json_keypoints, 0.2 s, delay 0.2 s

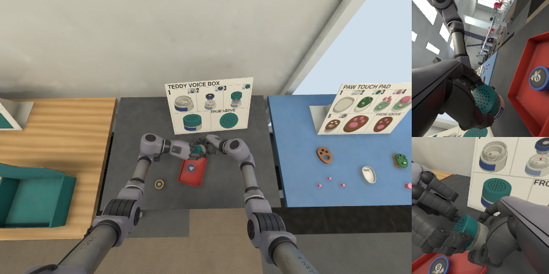R 476 46 84, -30 56 -77, 92 39 -8, 33, tips 13 13 124, 23 78 126, 5 45 63, -12 43 56, -28 40 51. L 457 75 106, 38 -59 -71, 49 78 -38, 51, tips 15 -13 124, 23 -80 125, 5 -79 125, -12 -43 56, -28 -40 51. Base. Camera 216 4 933, 36 3 -93, 8 -100 0
{"right": {"points": [512.2, -20.3, 176.7, 451.5, 36.0, 86.0, 500.1, 56.8, 81.9], "thumb": [13.2, 13.5, 124.3], "index": [23.3, 78.3, 125.6], "middle": [5.0, 44.7, 63.1], "ring": [-11.8, 42.8, 56.1], "little": [-27.7, 40.1, 50.6]}, "left": {"points": [411.3, 145.2, 191.4, 474.5, 102.7, 92.0, 439.9, 46.9, 119.4], "thumb": [14.8, -13.3, 124.2], "index": [23.5, -79.7, 125.4], "middle": [5.0, -79.3, 125.0], "ring": [-11.8, -42.9, 56.0], "little": [-27.8, -40.4, 50.8]}, "base": [0.0, 0.0, 0.000]}

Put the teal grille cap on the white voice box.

{"right": {"points": [528.2, -10.2, 176.8, 459.9, 37.1, 88.1, 492.7, 55.7, 81.1], "thumb": [21.7, 50.5, 114.3], "index": [20.4, 43.0, 113.8], "ring": [-11.6, 42.4, 56.1], "little": [-27.4, 39.7, 51.0]}, "left": {"points": [412.5, 145.2, 190.1, 482.8, 83.1, 110.2, 430.9, 65.6, 97.8], "thumb": [16.0, -31.5, 121.5], "index": [22.5, -70.2, 124.4], "middle": [5.0, -70.8, 123.4], "ring": [-11.7, -43.0, 56.1], "little": [-27.6, -40.5, 50.8]}}
